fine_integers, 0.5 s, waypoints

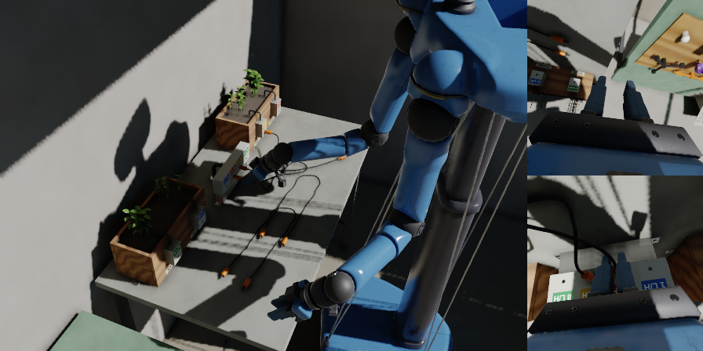R 583 -181 76, 61 -17 -78, 27 96 0, 11. L 412 437 168, 70 -10 -71, 14 99 0, 30. Base. Camera 357 1228 1350, 9 -75 -66, -99 -12 1
58320,-18097,7604,3346,24392,-1254,1148,41223,43736,16829,1644,23532,-666,2999,0,0,0

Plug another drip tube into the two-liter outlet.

60502,-18618,7935,3298,24092,-1289,1145,41261,43735,16811,1644,23533,-668,2999,-62,25,2
